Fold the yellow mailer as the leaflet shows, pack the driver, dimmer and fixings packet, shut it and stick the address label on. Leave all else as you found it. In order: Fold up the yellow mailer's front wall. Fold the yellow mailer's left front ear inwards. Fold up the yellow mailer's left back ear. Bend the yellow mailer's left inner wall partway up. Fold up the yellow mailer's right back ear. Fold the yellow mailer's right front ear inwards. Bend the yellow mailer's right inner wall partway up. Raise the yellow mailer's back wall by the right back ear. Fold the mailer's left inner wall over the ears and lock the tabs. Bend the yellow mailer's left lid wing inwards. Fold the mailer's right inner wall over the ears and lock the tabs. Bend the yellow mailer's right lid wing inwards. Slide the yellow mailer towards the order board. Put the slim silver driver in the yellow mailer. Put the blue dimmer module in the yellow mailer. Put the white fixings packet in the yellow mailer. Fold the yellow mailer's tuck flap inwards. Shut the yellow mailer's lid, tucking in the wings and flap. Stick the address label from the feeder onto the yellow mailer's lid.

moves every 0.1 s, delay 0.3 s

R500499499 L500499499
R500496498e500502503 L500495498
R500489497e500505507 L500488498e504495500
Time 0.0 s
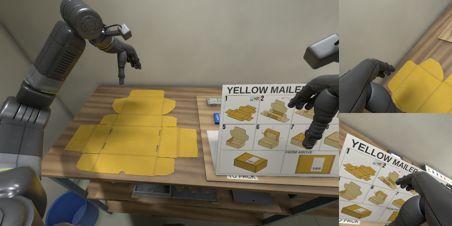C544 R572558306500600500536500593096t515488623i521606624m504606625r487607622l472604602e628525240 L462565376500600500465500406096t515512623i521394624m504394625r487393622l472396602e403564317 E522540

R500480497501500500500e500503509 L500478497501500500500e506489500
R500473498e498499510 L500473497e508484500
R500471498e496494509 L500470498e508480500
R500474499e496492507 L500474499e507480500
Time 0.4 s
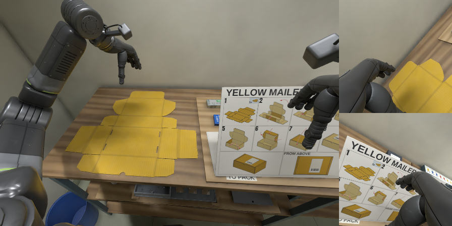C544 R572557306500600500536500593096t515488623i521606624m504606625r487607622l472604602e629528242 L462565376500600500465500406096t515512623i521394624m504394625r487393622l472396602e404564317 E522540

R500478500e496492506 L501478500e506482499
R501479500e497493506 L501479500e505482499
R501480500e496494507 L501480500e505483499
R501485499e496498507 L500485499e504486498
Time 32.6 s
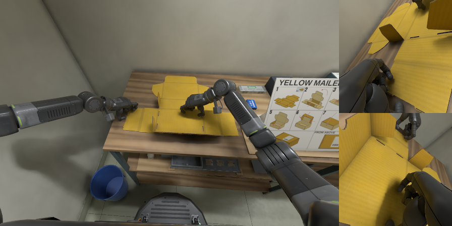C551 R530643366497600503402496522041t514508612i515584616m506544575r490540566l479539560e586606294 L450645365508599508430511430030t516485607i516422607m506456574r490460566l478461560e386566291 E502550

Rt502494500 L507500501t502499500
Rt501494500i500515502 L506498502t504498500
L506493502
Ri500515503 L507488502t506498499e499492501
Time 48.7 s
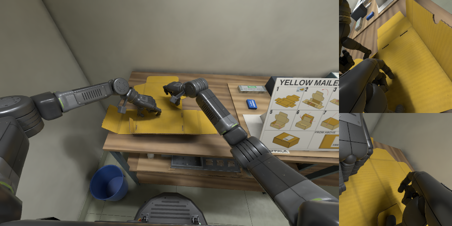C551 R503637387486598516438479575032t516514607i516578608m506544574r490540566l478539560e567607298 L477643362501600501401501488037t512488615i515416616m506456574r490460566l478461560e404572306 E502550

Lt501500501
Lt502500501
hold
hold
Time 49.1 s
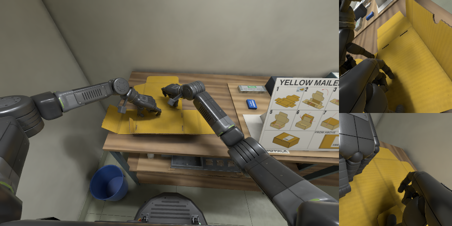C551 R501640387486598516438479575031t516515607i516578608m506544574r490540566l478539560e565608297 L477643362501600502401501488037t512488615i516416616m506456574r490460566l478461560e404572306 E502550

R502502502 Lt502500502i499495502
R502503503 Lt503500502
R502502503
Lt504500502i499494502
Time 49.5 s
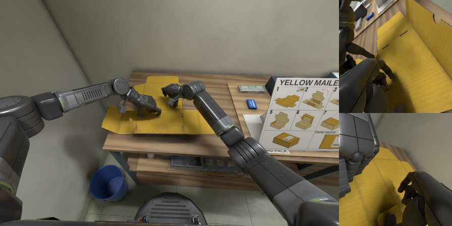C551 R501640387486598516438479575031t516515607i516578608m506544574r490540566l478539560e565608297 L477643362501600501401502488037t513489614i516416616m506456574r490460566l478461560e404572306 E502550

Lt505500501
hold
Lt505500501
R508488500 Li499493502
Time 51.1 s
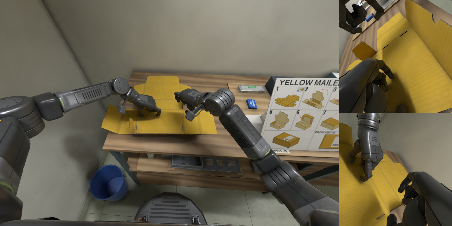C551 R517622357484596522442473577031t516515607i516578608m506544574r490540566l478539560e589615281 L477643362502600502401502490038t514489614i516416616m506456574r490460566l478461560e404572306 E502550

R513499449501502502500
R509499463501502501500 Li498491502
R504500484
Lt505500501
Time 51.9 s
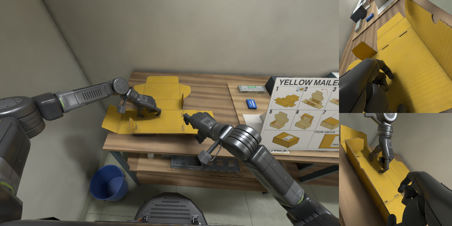C551 R524621328482595526446469578031t516515607i516578608m506544574r490540566l478539560e601619256 L477643362502600501401502489037t517489613i515416616m506456574r490460566l478461560e404572307 E502550

R508533505500499500500 Lt502500501
R507533508 Li498491502
R504524511 Lt502500501i499490502
R501518513 Lt502500501
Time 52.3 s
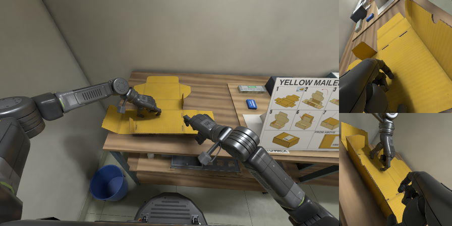C551 R525626328482595526446469578031t516515607i516578608m506544574r490540566l478539560e602619254 L477643362502600501401502489037t516489613i515416616m506456574r490460566l478461560e404572306 E502550

R501513515500499500500 Lt501500501
R504504520500495500500
R506496525500492500500
R503492529499489501500 L500519497t500500501
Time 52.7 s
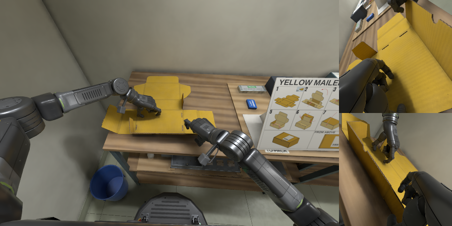C551 R526635332482595526445469578031t516515607i516578608m506544574r490540566l478539560e603619250 L477643362502600501401503489037t516489613i515416616m506456574r490460566l478461560e404572306 E502550

R498492529499488500500
R491493528499488499500
R486496525499488499500 Lt500501501
R481498522497488498500
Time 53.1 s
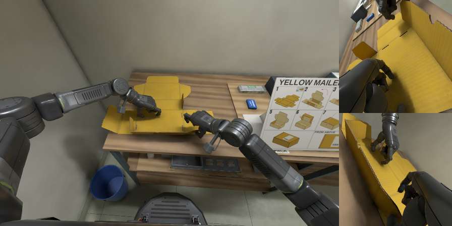C551 R527634342479595523436469571031t516515607i516578608m506544574r490540566l478539560e606615259 L477643362502600501401503489037t516489613i515416616m506456574r490460566l478461560e404572307 E502550

R477500517497487497500t499501500
R473500511497487496500 Lt499501501
R472501505497487496500
R471502500497488496500
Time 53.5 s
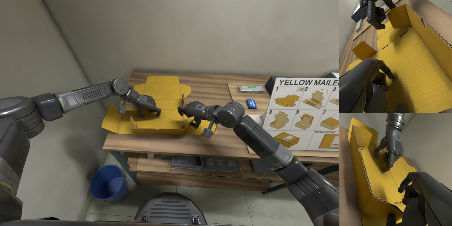C551 R521632350478596517425472560031t516515607i516578608m506544574r490540566l478539560e604610274 L477643362502600501401503489037t516489613i515416616m506456574r490460566l478461560e404572306 E502550

R472504496497488496500
R474506492498489496500 Li500489503
R478507489498490496500
R483507487498491497500t501500500 Lt499501502
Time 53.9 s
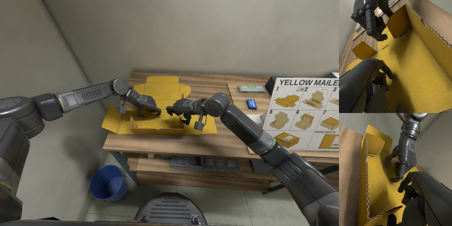C551 R511633351481598511415478547030t515516607i516578608m506544574r490540566l478539560e596608285 L477643362503600501401503489037t516489613i515416616m506456574r490460566l478461560e404572306 E502550

R487506488499492498500
R490506489499493499500 Lt498501501
R493504491499495500500
R497503495500497500500
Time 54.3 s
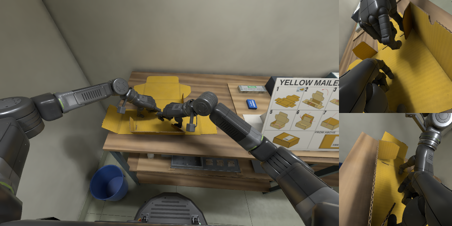C551 R501635345486599505407485533030t515516607i516578608m506544574r490540566l478539560e590608289 L477643362503600501401503488037t516489613i515416616m506456574r490460566l478461560e404572306 E502550

Lt497501501
Rt501499499
hold
hold
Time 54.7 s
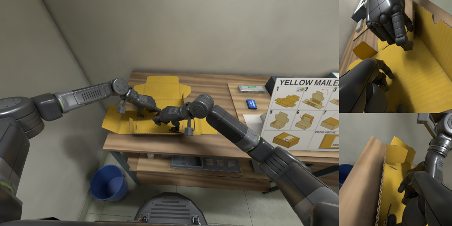C551 R498637341486599504405486527030t516516607i516578608m506544574r490540566l478539560e588608290 L477643362503600501401503488037t516489613i515416616m506456574r490460566l478461560e404572306 E502550

Li500488502
R501500502
R507492510t500499500
R515480521 Lt497501501
R521470524499501500500
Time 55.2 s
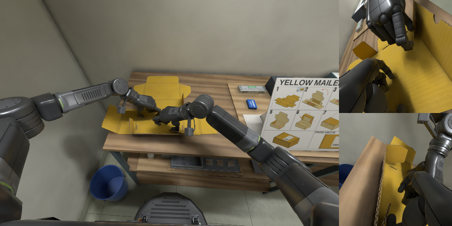C551 R498637341486599504405486527030t516516607i516578608m506544574r490540566l478539560e589608290 L477643362503600501401503488037t516489613i515416616m506456574r490460566l478461560e404572306 E502550

R523466518499503500500
R527473514499507500500 Li500488502
R532485515500512499500 Lt496501502
R536497517499516499500
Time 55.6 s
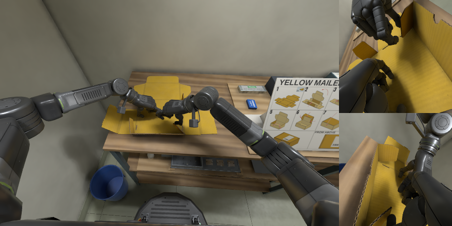C551 R503630347486599504405486528031t516515607i516578608m506544574r490540566l478539560e590604293 L477643362503600501401503488037t515489613i515416616m506456574r490460566l478461560e404572306 E502550

R538504517499519499500
R540507518499520499500
R538508518499519499500 Lt496502501
R539509518499518499500 Li500487502
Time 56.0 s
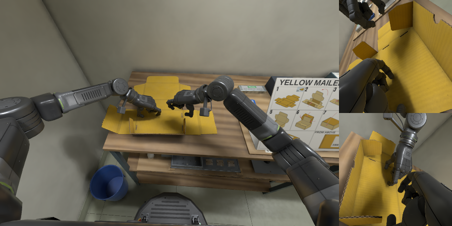C551 R515622353488599506410487542031t516515607i516578608m506544574r490540566l478539560e597601292 L477643362503600501401503488037t515488613i515416616m506456574r490460566l478461560e404572306 E502550

R540512516499517499500
R542517511500513499500
R544523506500508499500
R545528502
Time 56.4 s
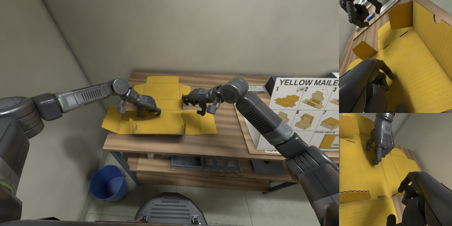C551 R530625359491599507425488565031t516515607i516578608m506544574r490540566l478539560e604600287 L477643362503600501401503488037t515488613i515416616m506456574r490460566l478461560e404572306 E502550

R546531500
R534524499 Li500487501
R517512500 Lt496502501
hold
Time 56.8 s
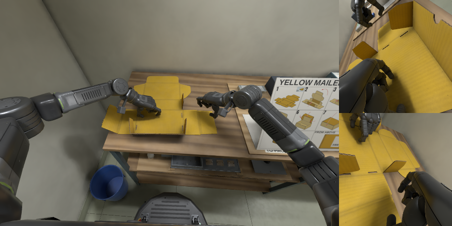C551 R548633362493599508433489574031t516515607i516578608m506544574r490540566l478539560e611600279 L477643362503600501401503488037t515488613i515416616m506456574r490460566l478461560e404572306 E502550

hold
hold
hold
R499501502
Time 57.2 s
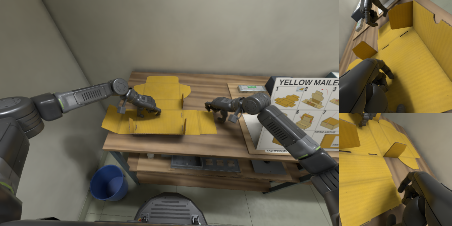C551 R557639361493599508433489574031t516515607i516578608m506544574r490540566l478539560e615600274 L477643362502600501401502488037t515489613i515416616m506456574r490460566l478461560e404572306 E502550

hold
R499501503 Li501487502
hold
R500501502
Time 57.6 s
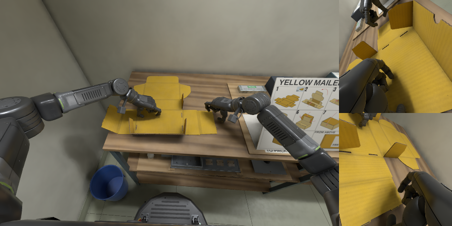C551 R556639361493599508433489574031t516515607i516578608m506544574r490540566l478539560e615600274 L477643362502600501401502488037t515489613i515416616m506456574r490460566l478461560e404572306 E502550

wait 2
R500505502
R500511502 Li501486503
R500515501
R500516502
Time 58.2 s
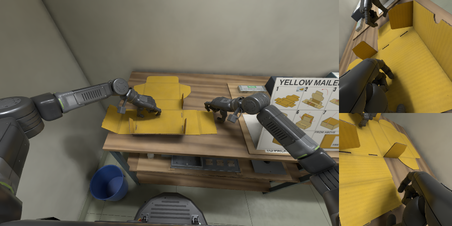C551 R556639362493599508433489574031t516515607i516578608m506544574r490540566l478539560e615600274 L477643362502600501401502488037t515489613i515416616m506456574r490460566l478461560e404572306 E502550

R498512502 Lt496502501i500486502
R494506502
R492503502 Lt497502501
R491503502 Lt498502501
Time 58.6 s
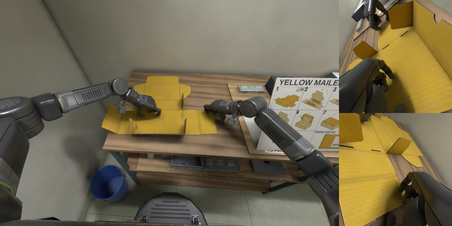C551 R556644361493599508433489574031t516515607i516578608m506544574r490540566l478539560e614602273 L477643362503600501401503488038t514489613i516416616m506456574r490460566l478461560e404572306 E502550

R493502501t501501500 Li500486502
R494501501
R494498502
R494493502t504502499 Lt499501501
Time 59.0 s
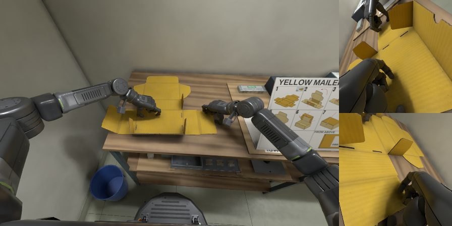C551 R554645362493599508433489574032t514514607i516578608m506544574r490540566l478539560e612602275 L477643362503600502401503488038t514489613i515416616m506456574r490460566l478461560e404573306 E502550

R493487502501501502500
R491482502502501503500t505503498 Li499485502
R488480502503500504500t506504498
R485479502503500504500t507504498
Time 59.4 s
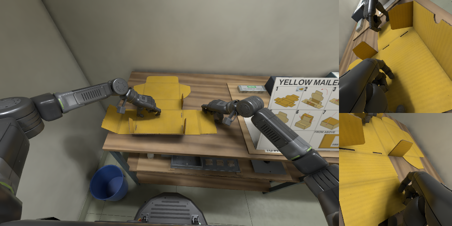C551 R553643361493599508433489574032t513514608i516578608m506544574r490540566l478539560e612602275 L476643362503600501401503488038t514489613i515416616m506456574r490460566l478461560e403572306 E502550

R482480502504500504500 Lt499500501
R478481502504500504500t508505498 Lt500500501i499484502
R475484502504501505500t508505498
R473489503503501505500
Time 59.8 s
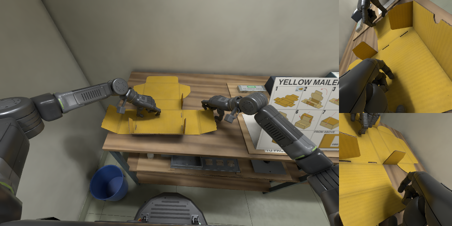C551 R551635362490599512434484573032t513514608i516578608m506544574r490540566l478539560e613601275 L476643362503600502401503488038t514490613i515417616m506456574r490460566l478461560e403573306 E502550

R474496503502500503500
R475501503t503499500 Lt501501501
R479504502t501498500 Li500485501
R482504502t500497501
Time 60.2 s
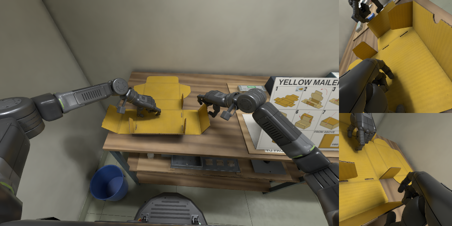C551 R543627362484597517435477572027t520519606i516578608m506544574r490540566l478539560e612602276 L476643363503600502401503488037t514489613i515416616m506456574r490460566l478461560e404573307 E502550

R489493502498501499500t500496501
R494476502496501496500t499495501 Li499486501
R498472502496500496500t498496501 Lt501502502
R499485502t495498500
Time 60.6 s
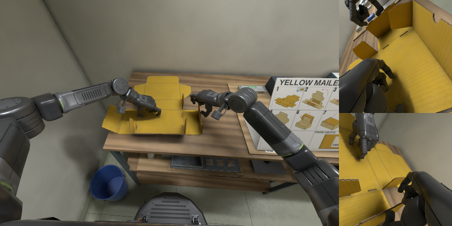C551 R535626362484597517435476572027t521519606i516578608m506544574r490540566l478539560e608604279 L477643362503600502401503488037t514488613i516415616m506456574r490460566l478461560e404573306 E502550

Rt496500500
Lt501503502i498486502
Rt499500500 Li498487502
hold
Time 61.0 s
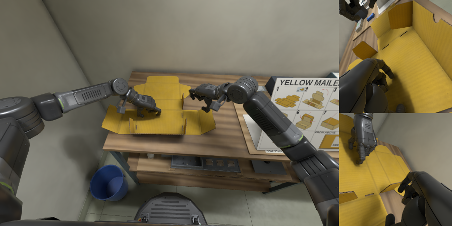C551 R534618361488598513434482573031t518515607i516578608m506544574r490540566l478539560e606601284 L477643362503600502401503489037t514488613i515415616m506456574r490460566l478461560e404572306 E502550

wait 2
R501501503 Li499489501
hold
Li499490501
Lt502502501
hold
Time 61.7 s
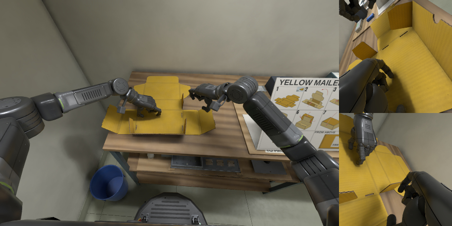C551 R534618361488598513434482573031t516515607i516578608m506544574r490540566l478539560e606601284 L477643362502600502401503489039t514489614i515414617m506456574r490460566l478461560e404572306 E502550

Ri500500501 Li499491502
Rt501498505i500504507m500500506r500499502 Li498492502
Rt502490513i501514515m499508527r500499518l501497508
Rt498481516i502524515m498534546r498514542l500503531 Li499492502
Rt497477510i504520508m498558541r497546552l496531547 Li499493502
Rt499484503i504510501m499553521r497560536l492561534 Lt503502501
Rt500491499i503503500m500530504r500547512l493556512
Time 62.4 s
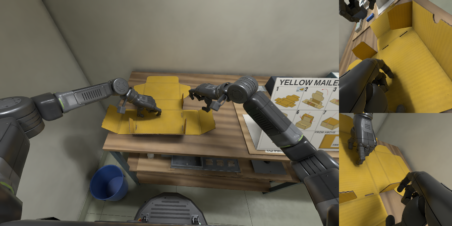C551 R534618362488598513434482573037t517512613i516585616m506544584r490538571l479538562e606601284 L477643362502600502401503489039t514489613i515414616m506456574r490460566l478461560e404572306 E502550

Rm500511500l496536494 Li499494502
Rr500512498l500514494
Rm500502500r500508499 Lt503501501
Li499494502
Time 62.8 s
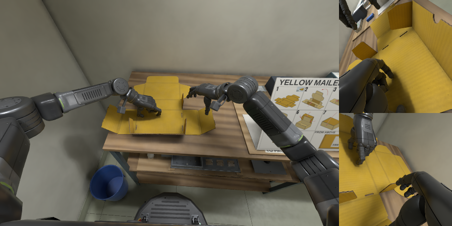C551 R534618362488598513434482573096t515490624i520605624m504600626r487589624l473581610e606601284 L477643362502600502401503489039t514490613i515414616m506456574r490460566l478461560e404572306 E502550

Lt503500501i499495502
Rt500502501i500499500m500497500r500498500l500499501
R497499504499496499500
R493497507498491498500t500505501i500499500m500498500
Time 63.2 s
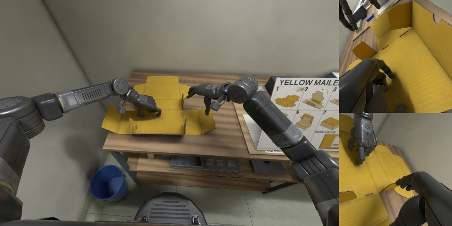C551 R534618362488598513434482573096t515488623i521604625m504606626r488607622l472604602e606601284 L477643362502600502401503489039t514490613i515414616m506456574r490460566l478461560e404572306 E502550

R490495509498488498500t500503501r500497500l500497502 Lt503500501i499496502
R490495509498488498500t500510502i500498500m500497500r500495500l500496502
R490496508497488498500t500504501i500502499m500496500r500497500l500498501 Li498497502
R490496508497488498500t500502500i500502499m500495500r500496500l500498501 Lt503499501
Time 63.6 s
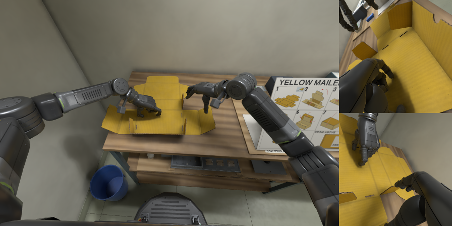C551 R532617363489599511428484568095t515491624i521598626m504604625r488604622l472603603e605599287 L477643362502600502401503489039t514489613i515414616m506456574r490460566l478461560e404572306 E502550

R490496509498488498500t500500499i501505498m500495500r500496500
R490495509498488498500t500502499i501502498m500495500r500496500l500498501 Li499498503
R490495509498488498500t500503499i500499498m500495500r500496500
R490495509498487498500t500502500i500502499m500499500l500497501
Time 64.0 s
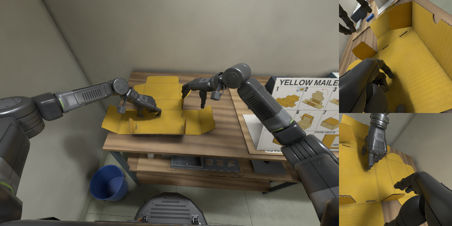C551 R528616365490599506417489555086t515496625i520595627m504599625r488599622l472600605e600596294 L477643362502600502401502489039t514489614i515414616m506456574r490460566l478461560e404572306 E502550

R490495508498487498500t500514501i500499501m500495500r500496500l500495502 Lt503499501i499498502
R490495508497488498500t500505500i500497500l500501500 Li499498502
R491495509498488498500t500503500i500491499m500495500r500495500l500498501
R490496509498488498500t500501500m500495500r500495500l501493502 Lt502500501
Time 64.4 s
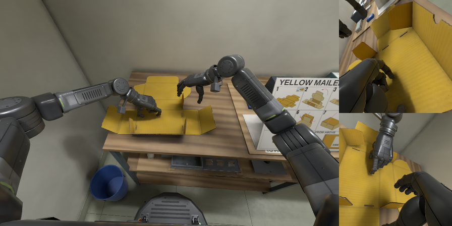C551 R524613368493600502408492539081t515500624i521597626m504595625r488594622l472596606e594592300 L477643362503600502401503489038t515489614i515415617m506456574r490460566l478461560e404572306 E502550

R490496508498488498500t500501500i500504500m500499500l501493503
R490496508498488497500t500512500i500500501m500497500r500497500l500495502
R492498509498490498500t500501500i500496500m500496500r500496500l500495501 Lt501500501
R494501509497492498500t500502500i500492499m500495500r500495500
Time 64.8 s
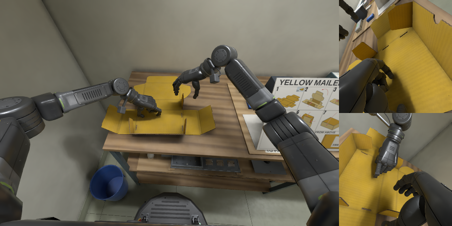C551 R520611370496600498403496523067t515506625i521588625m504588625r488589622l472591608e587587307 L477643362503600501401503489038t516489614i515415617m506456574r490460566l478461560e404572306 E502550

R496505509497494499500t500501499i500492499m500495500r500495500l500497500
R498509508497496499500t500504500i500502500m500499500
R502513508497498500500t501516498i500496500m500495499r500497500l500497500
R504515508496499500500t500502500i500495500m500496500r500496500 Li500498502
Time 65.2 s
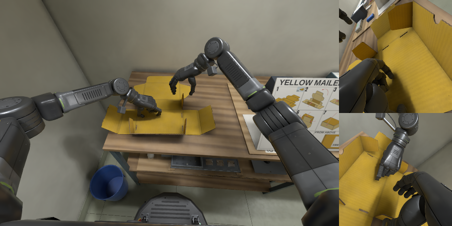C551 R517611373499600494400500510059t515511625i521585626m504584625r488584622l473585610e579582312 L477643362503600501401503489038t516489614i515415617m506456574r490460566l478461560e404572306 E502550

R503515508496500500500t499502500i500491500m500495500r500495500l500497499 Lt501501502
R503515508497500500500t499500501i500495500m500496501r500495500l500497499
R503515507497500500500i500495500m500495500r499495500l500496500 Lt500501502
R503514506t500502500i500498500m500499500r499494500l500493500
